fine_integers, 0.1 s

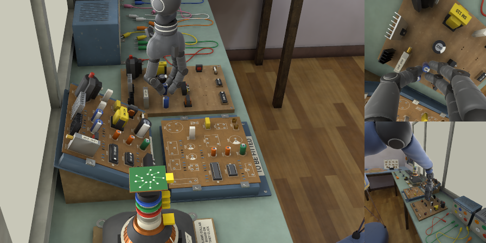R 826 -127 821, 0 0 -100, -71 -71 0, 6, tips 0 -16 177, 15 17 179, -15 9 177. Base. Camera 623 946 1591, 11 -76 -64, -99 -16 3
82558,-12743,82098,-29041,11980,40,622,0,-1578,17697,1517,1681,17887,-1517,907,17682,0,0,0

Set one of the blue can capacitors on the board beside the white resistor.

81504,-10538,84666,-27879,14461,58,0,0,-1164,17514,1517,1181,17706,-1517,902,17660,0,4,-3
